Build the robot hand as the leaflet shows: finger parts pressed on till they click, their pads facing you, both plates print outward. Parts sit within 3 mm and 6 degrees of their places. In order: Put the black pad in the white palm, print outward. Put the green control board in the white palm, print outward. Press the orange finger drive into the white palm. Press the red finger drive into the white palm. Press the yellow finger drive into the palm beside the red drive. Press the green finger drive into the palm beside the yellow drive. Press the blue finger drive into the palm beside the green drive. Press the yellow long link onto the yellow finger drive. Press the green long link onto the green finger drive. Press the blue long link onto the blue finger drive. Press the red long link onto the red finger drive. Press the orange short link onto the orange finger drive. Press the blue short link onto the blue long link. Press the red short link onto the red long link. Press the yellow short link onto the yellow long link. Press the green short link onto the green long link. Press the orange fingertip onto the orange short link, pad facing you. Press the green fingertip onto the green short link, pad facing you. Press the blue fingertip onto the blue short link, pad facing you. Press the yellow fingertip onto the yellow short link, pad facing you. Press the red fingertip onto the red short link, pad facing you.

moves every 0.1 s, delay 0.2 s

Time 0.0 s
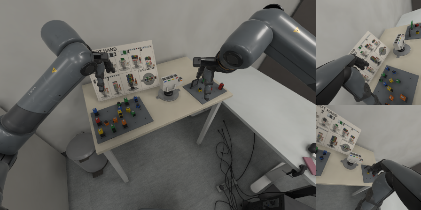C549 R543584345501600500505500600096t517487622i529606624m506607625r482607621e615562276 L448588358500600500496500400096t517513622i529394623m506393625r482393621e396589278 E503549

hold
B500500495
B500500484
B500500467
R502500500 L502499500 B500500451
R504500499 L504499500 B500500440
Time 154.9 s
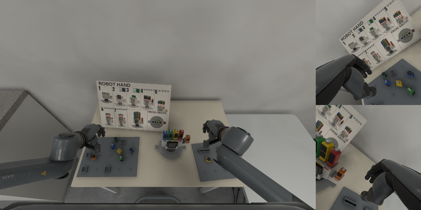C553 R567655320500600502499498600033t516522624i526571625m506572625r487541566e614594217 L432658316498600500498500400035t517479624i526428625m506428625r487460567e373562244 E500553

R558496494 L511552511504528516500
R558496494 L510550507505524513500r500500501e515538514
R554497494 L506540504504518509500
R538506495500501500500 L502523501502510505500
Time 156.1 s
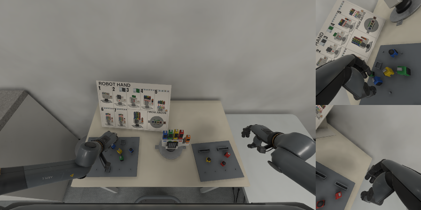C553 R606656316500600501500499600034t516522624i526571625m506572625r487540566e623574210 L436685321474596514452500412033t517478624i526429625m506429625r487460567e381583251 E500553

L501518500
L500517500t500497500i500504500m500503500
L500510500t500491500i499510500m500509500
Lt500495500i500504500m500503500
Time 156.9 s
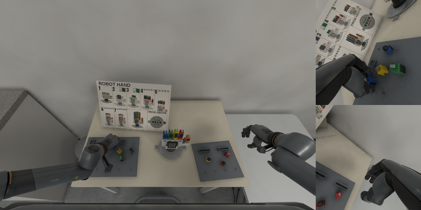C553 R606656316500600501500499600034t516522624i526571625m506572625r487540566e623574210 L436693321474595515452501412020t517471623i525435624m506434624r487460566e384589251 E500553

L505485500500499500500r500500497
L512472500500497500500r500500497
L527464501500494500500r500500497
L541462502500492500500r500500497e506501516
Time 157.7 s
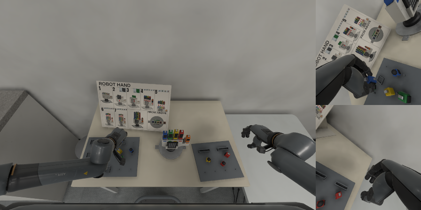C553 R606657316500600501500499600034t516522624i526571625m506572625r487540566e622574210 L458670321473596511466501406019t517470623i525436624m506435624r487459559e386590258 E500553

L548460502500491500500r500499499e533524525
L549460501500491500500e540524527
L550461501500491500500e547523529
L550463502500491501500e553520529
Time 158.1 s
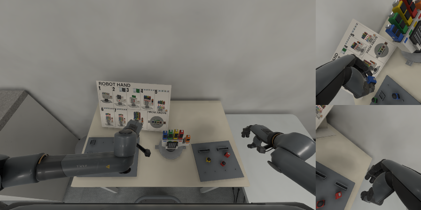C553 R606657316500600501500499600034t516522624i526571625m506572625r487540566e623574210 L476655322472596507478501402019t517470623i525436624m506435624r487458557e400600269 E500553

L552472502500491501500e560517527
L553482501500491500500e561513522
L544496501500493500500
L530506501501495500500
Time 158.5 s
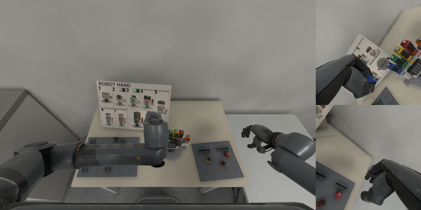C553 R606657316500600501500499600034t516522624i526571625m506572625r487540566e622574210 L498641322471596503492501400019t517470623i525436624m506435624r487458557e425607280 E500553

L515507500
hold
hold
hold
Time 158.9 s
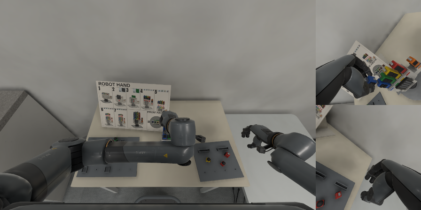C553 R606657316500600501500499600034t516522624i526571625m506572625r487540566e622574210 L509643323470596502498502400019t517470623i525436624m506435624r487458557e435609282 E500553

L500503499501499500500
L500505499501497501500
L499505499
L499505500501499500500
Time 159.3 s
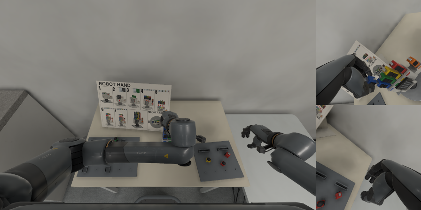C553 R606657316500600501500499600034t516522624i526571625m506572625r487540566e623574210 L509643322470596503499502400019t517470623i525436624m506435624r487458557e435609281 E500553

L499506500
L499506500
hold
hold
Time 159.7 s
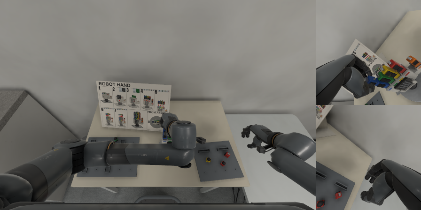C553 R606657316500600501500499600034t516522624i526571625m506572625r487540566e623574210 L509646322470595503501503400019t517470623i525436624m506435624r487458557e435610281 E500553

hold
L500502500t501483495i499510497m500510496
L500505500t502476492i499514496m500513494
L500506500t503475491i499514495m500513494
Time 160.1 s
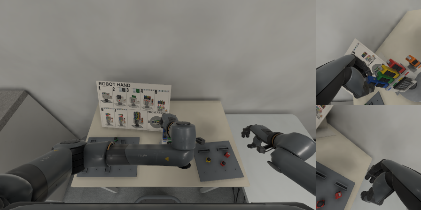C553 R606657316500600501500499600034t516522624i526571625m506572625r487540566e622574210 L509647322470595503501503400018t517470623i525436624m506435624r487458557e435610280 E500553

L499508499t504474491m500513494
L499511500r500499500
L499512500
Lt504473490i499512496m500512496
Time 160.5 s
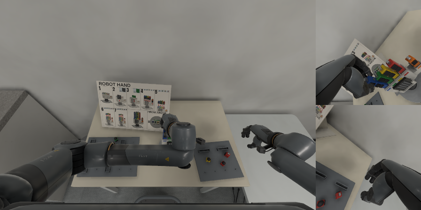C553 R606657316500600501500499600034t516522624i526571625m506572625r487540566e623574210 L509648323470595504501504400017t515470623i525437624m506437623r486458557e435610281 E500553

hold
L498507500
L498503500
L499500500
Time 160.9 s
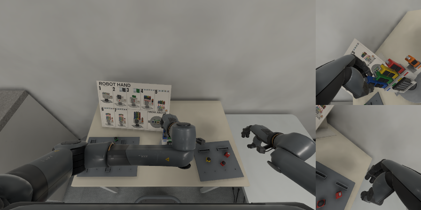C553 R606657316500600501500499600034t516522624i526571625m506572625r487540566e623574210 L510648323470595504501504400017t515470623i525437624m506436624r486457557e435610281 E500553

L499497500
L499496500
L499497500500500500500e499497503
hold
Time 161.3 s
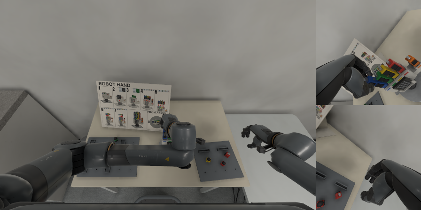C553 R606657316500600501500499600034t516522624i526571625m506572625r487540566e622574209 L509647322470595503501503400017t516470623i525436624m506436624r486457557e435610280 E500553

hold
R498501499500509500500 Lt502480493i499510497m500510496
R496504498500519500500 L499498500t501493498i500503499m500503499
R494508497500527500500e474544488 Lt500501500i500499500m500499500
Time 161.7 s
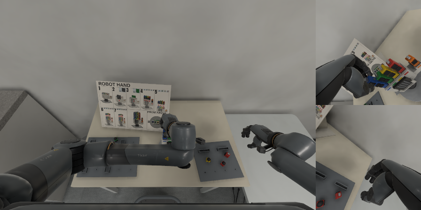C553 R606657316500600501505499600034t516522624i526571625m506572625r487540566e621576208 L509647322470595502501503400018t516470623i525436624m506436624r486457557e435609280 E500553

R493512497500532499500 L499499500t500501500i500499500m500499500
R493515498500536499500 L499499500t500501500i500498500m500498500
R493516498499538500500 L499497499t500502500i500498500m500498500
R492516498499538500500e463542513 L494487499499500499500t500506500i501494500m500495500r500501501
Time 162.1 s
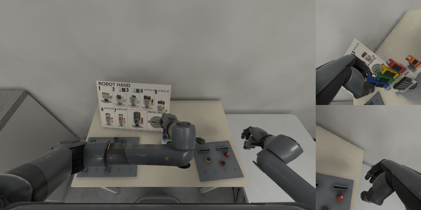C553 R604662315500600501550500587034t516522624i526571625m506572625r487540566e607597205 L509646323470595503501503400022t516472623i525434624m506434625r486457557e435609281 E500553

R492516498500538499500e464536518 L484479499499500497500r500501505
R493516498500538499500e464532522 L464488497500500496500
R492516498499537499500 L444503495500500494500r500501505
R492515497499537499500 L434510494499500493500r500501505
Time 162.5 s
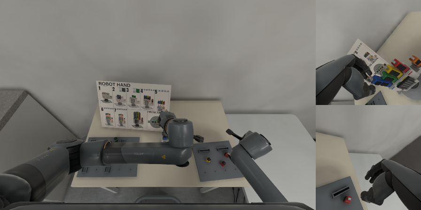C553 R602668314499600501586500552034t516522624i526571625m506572625r487540566e591614212 L504640322473596502501503400032t516477623i526429624m506429625r487458560e426609279 E500553

R491515497499538499500 L433511494499500493500r500501504e430478461
R493516498499538499500 L435511495499500493500r500501503e434467459
R495516498499538499500 L436511495499500493500e440459455
R495516498499537499500 L436511495499500494500e447450454
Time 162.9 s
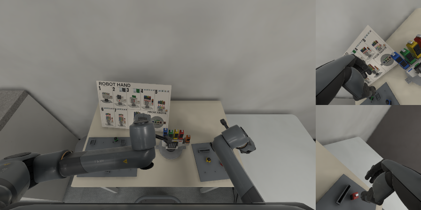C553 R600675313499600500600501497034t516522624i526571625m506572625r487540566e576623224 L477644320483599502501502400033t516478623i526428624m506429625r487459565e397599262 E500553

R496516498499535499500 L435510494499500494500e456441457
R497517499499528500500 L434510494499499493500e466435462
R498517499500519500500 L438511495500500493500e477437469
R500511500500510500500 L454517496500500495500e489460481
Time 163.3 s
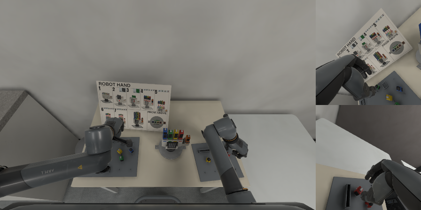C553 R598683312499600500582500442034t516522624i526571625m506572625r487540566e565626238 L445650317494600500501500400033t516478623i526428624m506429625r487460566e377575243 E500553

L473521497500500497500
L488514499500500498500
L496505500
hold
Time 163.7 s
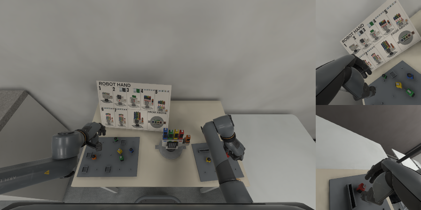C553 R597686312499600500576500435034t516522624i526571625m506572625r487540566e563626240 L432656315500600500500500400033t516478623i526428624m506429625r487460566e374564237 E500553

hold
R501507500500498499500
R502514500500497499500
R501516500
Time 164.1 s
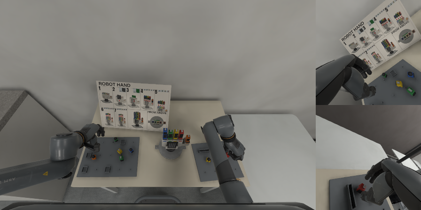C553 R598687312500600500577500436034t516522624i526571625m506572625r487540566e563626240 L431657315500600500500500400033t516478623i526428624m506429625r487460566e374564237 E500553

R500514500t500503500i500497500m500497500
R500509500t500509500i499492500m500491500
Rt500504500i500496500m500496500
Rt501505499i500497499m500497499r500500499
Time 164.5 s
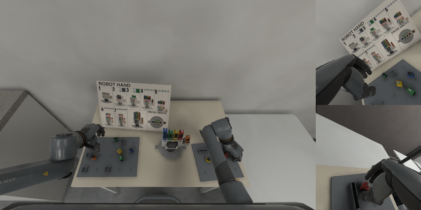C553 R598693312500600500578500437028t516525624i525568625m506569625r487540566e563625241 L431657315500600500500500400033t516478623i526428624m506429625r487460566e373564237 E500553

Rt501509498i500496499m500496498r500500497
Rt501513497i499493499m500494498
R499498500500499500500r500500497
R496486500500493500500t501511497i499493498m500494498r500500497
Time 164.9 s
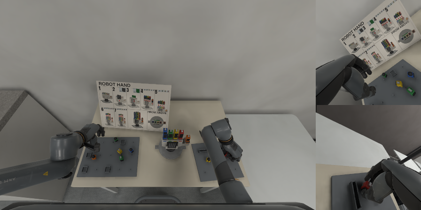C553 R598693312500600500578500437019t517530623i525565625m506565624r487541564e563625241 L431657315500600500500500400033t516478623i526428624m506429625r487460566e374564237 E500553

R491473501500485500500t501512497
R480466503500475500500r500500497e509500475
R469465505500467500500e513498473
R463465506500463500500r500501497e514497474
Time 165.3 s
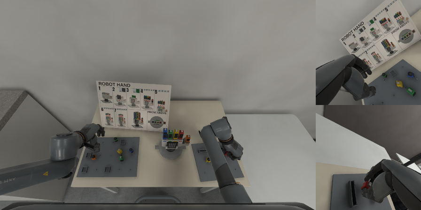C553 R593683312501600500590500456019t516530623i525565624m506565624r487541561e565626234 L431657315500600500500500400033t516478623i526428624m506429625r487460566e374564237 E500553

R461465507500462500500e516496478
R462465507500462500500e519494483
R462465506500462501500r500501498e521493487
R462464506500462501500e522493493
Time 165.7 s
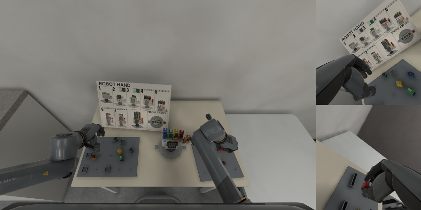C553 R576668315502600500599498512019t516530623i525565624m506565624r487541558e572624224 L431657315500600500500500400033t516478623i526428624m506429625r487460566e374564237 E500553

R462464507500462501500e522493498
R462464507500462500500e522493504
R462465507500462500500e522493509
R460466508500462501500e520494514
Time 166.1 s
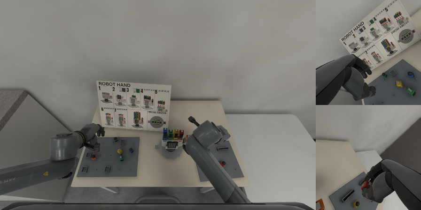C553 R561654318501600501581498558019t516530623i525565624m506565624r486542556e582621223 L431657315500600500500500400033t516478623i526428624m506429625r487460566e374565237 E500553

R458469508500462501500e517494518
R456477508500463501500e513495522
R455487508500465501500e510496524
R463499507500470501500
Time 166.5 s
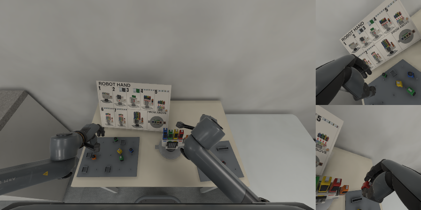C553 R541639321502600501530498595019t516530623i525565624m506565624r486542556e589618231 L431657315500600500500500400033t516478623i526428624m506429625r487460566e373564237 E500553

R474508506500478501500
R487508503500488501500
R496503501
hold
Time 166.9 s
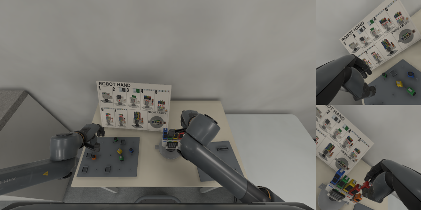C553 R529640322501600502497498600019t516530623i525565624m506565624r486542556e592617237 L431657315500600500500500400033t516478623i526428624m506429625r487460566e374564237 E500553

hold
R501502501500500501500
R501503502500500502500
R501505502
